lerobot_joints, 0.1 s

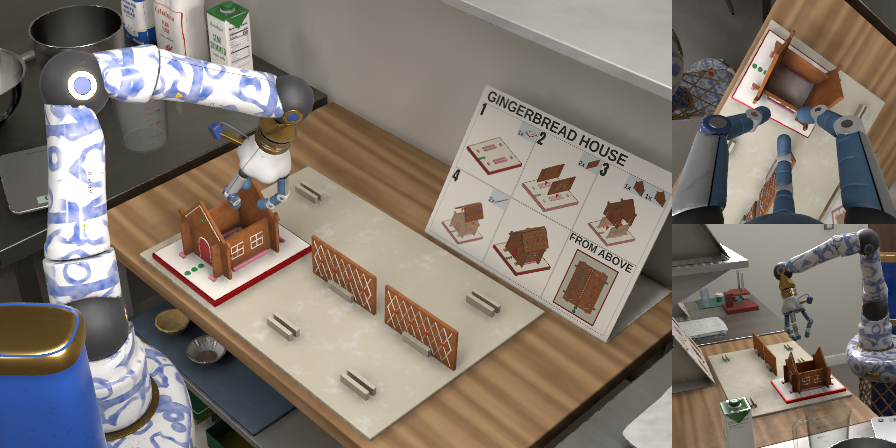R joints -18 26 -77 109 49 83 -32, 409 -185 189, 25 34 -91, 74 -67 -5, 35, tips 0 -26 147, 22 13 146, -22 13 147. Torso joints 521. Base. Camera -1065 -438 1256, 79 6 -61, 6 -100 -2
{"j1.pos": -17.5, "j2.pos": 26.3, "j3.pos": -76.8, "j4.pos": 108.5, "j5.pos": 48.7, "j6.pos": 82.6, "j7.pos": -32.3, "grip.pos": 25, "thumb_x.pos": 0.0, "thumb_y.pos": -26.2, "thumb_z.pos": 146.8, "index_x.pos": 21.9, "index_y.pos": 13.0, "index_z.pos": 146.3, "middle_x.pos": -21.8, "middle_y.pos": 12.7, "middle_z.pos": 146.5, "t1.pos": 521.2, "forward.pos": 0.0, "left.pos": 0.0, "turn_left.pos": 0.0}

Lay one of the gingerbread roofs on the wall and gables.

{"j1.pos": -11.2, "j2.pos": 31.5, "j3.pos": -75.8, "j4.pos": 104.0, "j5.pos": 46.7, "j6.pos": 81.9, "j7.pos": -34.6, "grip.pos": 25, "thumb_x.pos": 0.0, "thumb_y.pos": -26.4, "thumb_z.pos": 146.5, "index_x.pos": 22.7, "index_y.pos": 13.6, "index_z.pos": 146.1, "middle_x.pos": -21.8, "middle_y.pos": 13.5, "middle_z.pos": 146.1, "t1.pos": 521.6, "forward.pos": 0.0, "left.pos": 0.0, "turn_left.pos": 0.0}
